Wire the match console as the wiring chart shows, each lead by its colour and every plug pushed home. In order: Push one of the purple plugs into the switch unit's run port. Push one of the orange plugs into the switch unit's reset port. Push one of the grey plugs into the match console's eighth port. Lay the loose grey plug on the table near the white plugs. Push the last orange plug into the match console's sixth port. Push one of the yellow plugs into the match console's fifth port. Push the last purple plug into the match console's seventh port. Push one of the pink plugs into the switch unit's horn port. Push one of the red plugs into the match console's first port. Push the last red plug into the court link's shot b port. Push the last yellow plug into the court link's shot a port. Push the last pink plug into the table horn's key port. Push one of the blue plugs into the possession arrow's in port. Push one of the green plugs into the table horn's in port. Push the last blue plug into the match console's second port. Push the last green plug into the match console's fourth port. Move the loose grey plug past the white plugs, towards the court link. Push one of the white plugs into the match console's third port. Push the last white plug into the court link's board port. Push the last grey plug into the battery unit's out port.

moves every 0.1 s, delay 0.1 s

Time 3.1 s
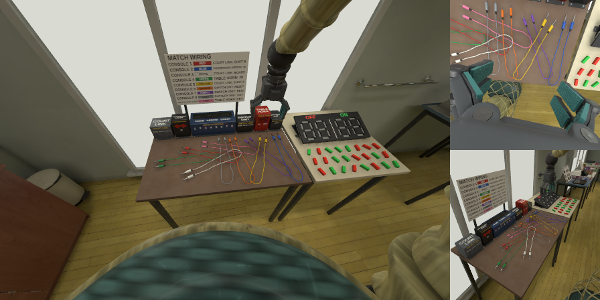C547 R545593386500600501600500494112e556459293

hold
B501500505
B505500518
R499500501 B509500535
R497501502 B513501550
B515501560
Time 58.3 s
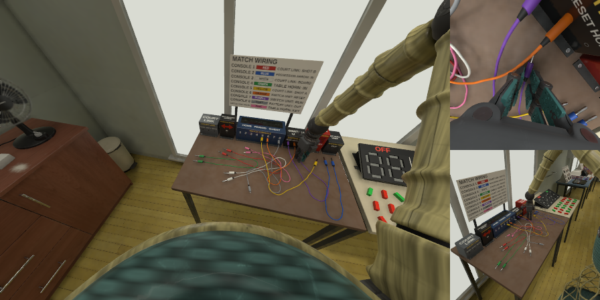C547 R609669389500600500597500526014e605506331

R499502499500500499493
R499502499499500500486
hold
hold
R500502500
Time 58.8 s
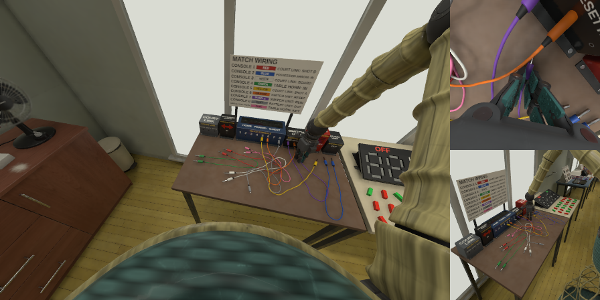C547 R609669389500600500597500526009e605506332

hold
hold
R500490500
R500477500
R498465500
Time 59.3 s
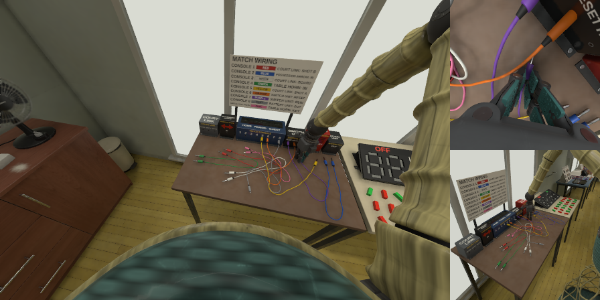C547 R609666389500600500597500526009e605503329

R493462501500502499500
R476470507500509499500
R458480512500516500500
R447489515499520500500
R443495517500521500500
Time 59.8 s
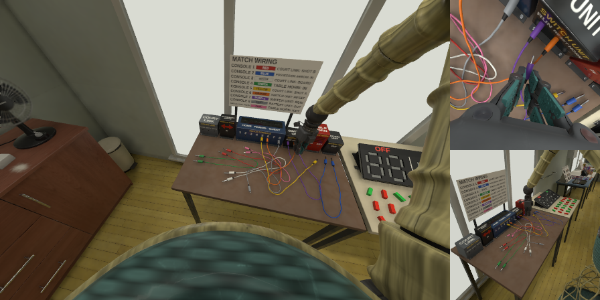C547 R597651393500600500600500509009e588492328

R446502517500520500500
R454507516500518500500
R471513515500511500500
R488517512501505501500
R498513506
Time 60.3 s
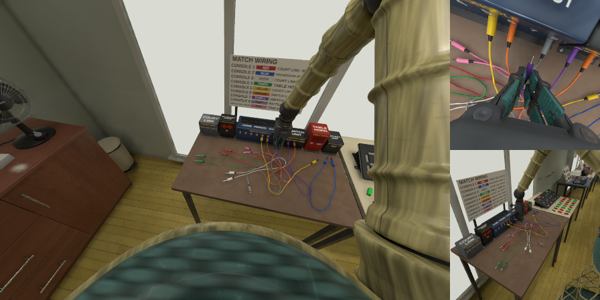C547 R574655402501600499598499479009e569498337

hold
R500499499500500500500
hold
hold
R500505508
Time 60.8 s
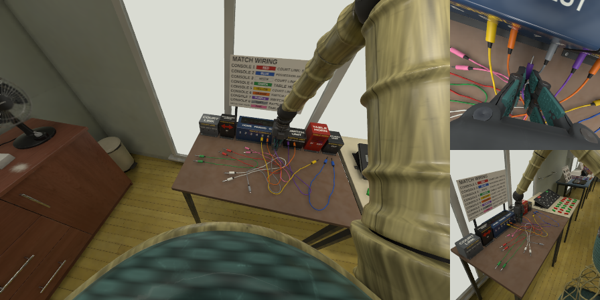C547 R574657403500600500598500478009e570498337

R499509514
R498508514
R499504511
R501500510
R502499511
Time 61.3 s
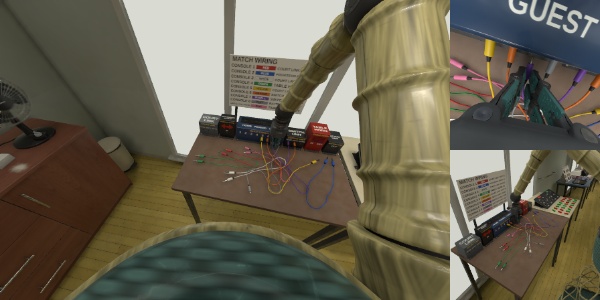C547 R573660409500600499598500478009e569504341

R503500514
R503500515
R502500511
R501500506
R500500502
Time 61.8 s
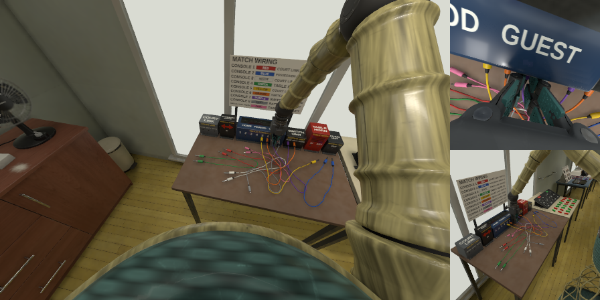C547 R575660413500600498598500478009e570506343

R499499499
hold
R499499499
hold
R499499499
R499499499500500500514
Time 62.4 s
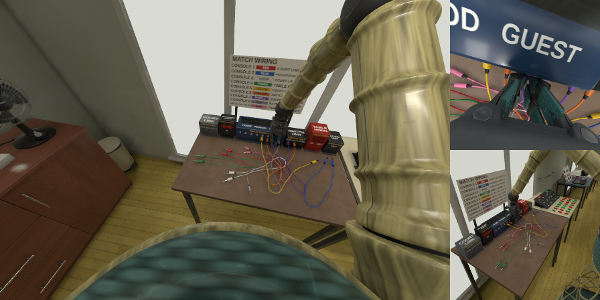C547 R574660413500600500597500478009e570505342

R499499499500500500511
hold
hold
R500498500
R499487499500498500500
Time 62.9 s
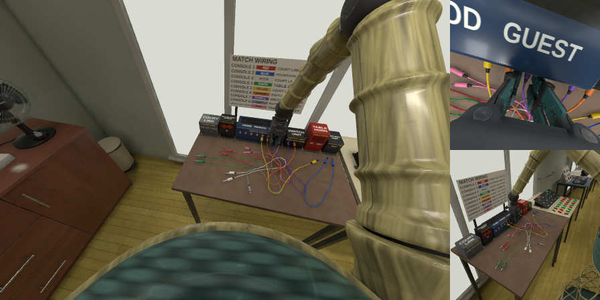C547 R574659413500600500597500478020e569505342

R496476498500495500500e504483488
R487477496500483500500
R478486493500469500500
R473494491500462500500
R471497491500459500540
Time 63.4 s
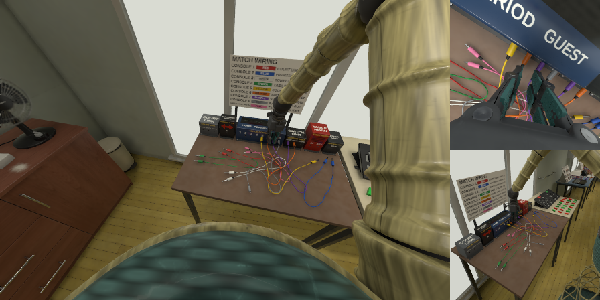C547 R566651410500600500598500519020e572498336

R471499490499458500540
R470501490499458501540
R470504491500458501528
R471506491500459501500
R471506491499461501500
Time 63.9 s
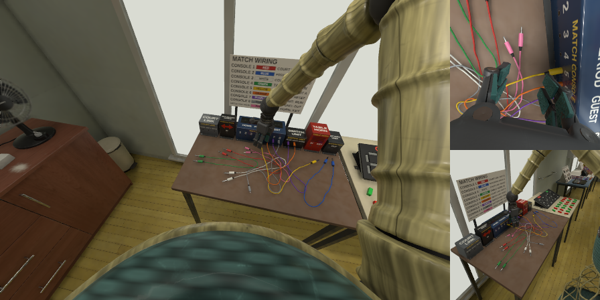C547 R550652405500600500554500584064e576499337

R474506491500464500500
R480505493500471500500
R485503495500480501500
R493501498500490501500
hold
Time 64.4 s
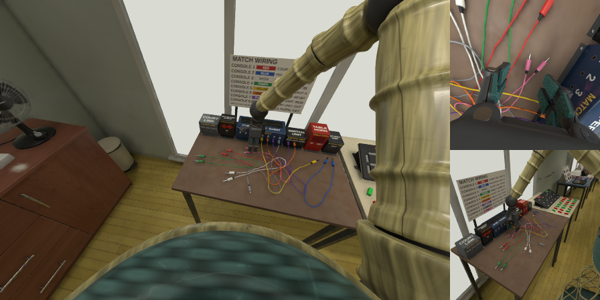C547 R540654402500600500510500599064e578502338

R500500500
hold
R500502500500500500460
R500510501500497500460
R500518502500494500460
R500521502500494500478
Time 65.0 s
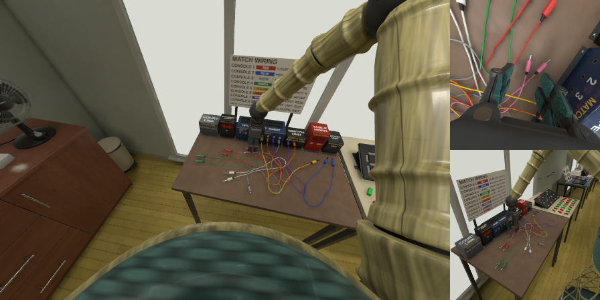C547 R540657402500600500507500600028e578505341

R500520500
R500511499
hold
hold
R499500500500500500495
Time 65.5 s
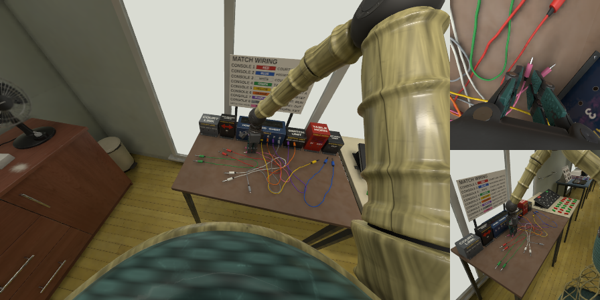C547 R540664402500600500503500600019e577509343

hold
R500501500
R500505500
R500510500
R500512500
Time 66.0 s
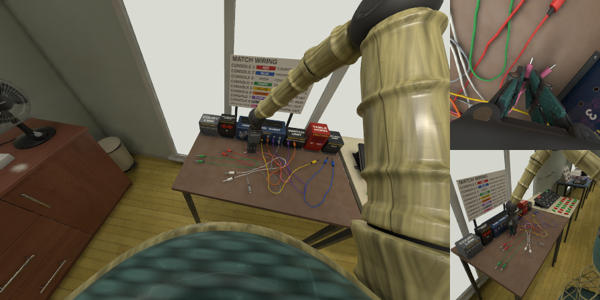C547 R540665402500600500503500600014e577510344

R500509500
R499506499
R499506499500500500486
hold
hold
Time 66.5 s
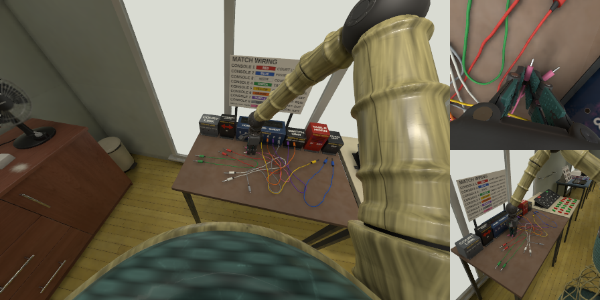C547 R540668403501600501503499600010e575512345

hold
hold
hold
R500492498e509497496
R500478498
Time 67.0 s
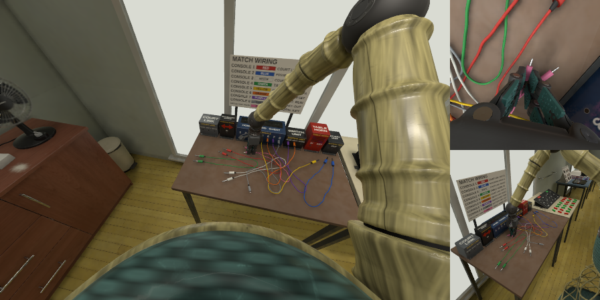C547 R540668403501600500503500600010e577511344

R502465499500502500500
R508461499500506500500
R525469496499517500500
R544482494499530500500
R553492493500536500500
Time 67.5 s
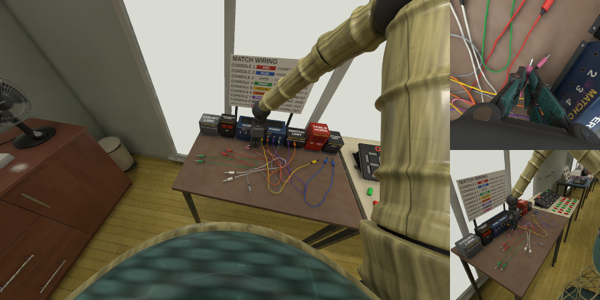C547 R548651401500600500522500598010e584498335

R554496492500537500500
R554498492500538499500
R555499492500538499500
R555499492500538499500
R554499492499537499500
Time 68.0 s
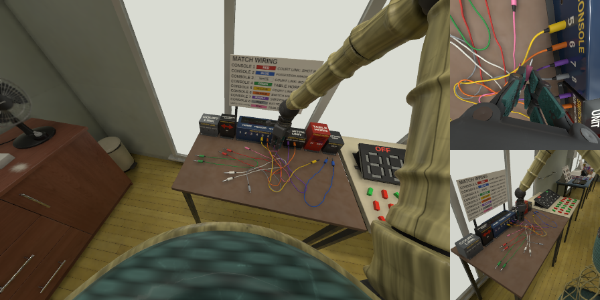C547 R578650397499600500581500559010e591493328

R554500492499538499500
R553500493500537499500
R553501494500536499500
R549503496500533499500
R533511501500522499500
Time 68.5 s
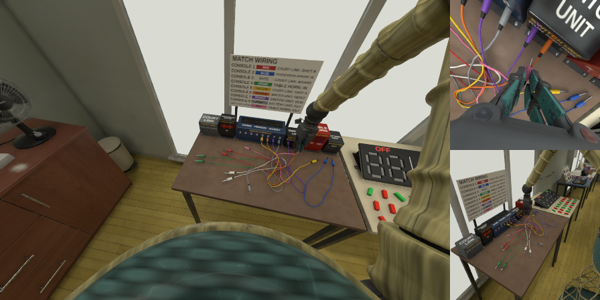C547 R608650393499600500600501492010e597494326

R515518506500510499500
R505514506
hold
hold
hold
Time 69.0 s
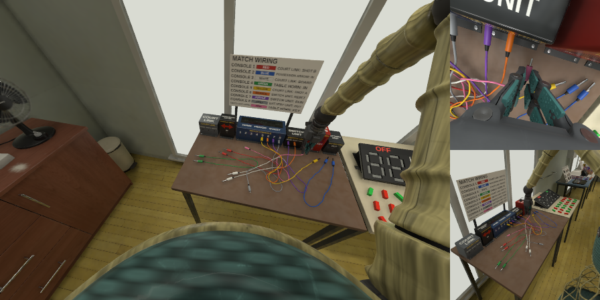C547 R614656395500600500597500478010e598498329

hold
R499505508
R498509514
R498508514
R500504511
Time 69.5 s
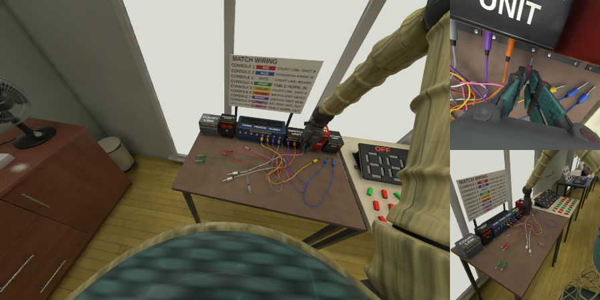C547 R614658398500600500598500478010e597502332

R501500510
R501499510
R501500506
hold
R500499501
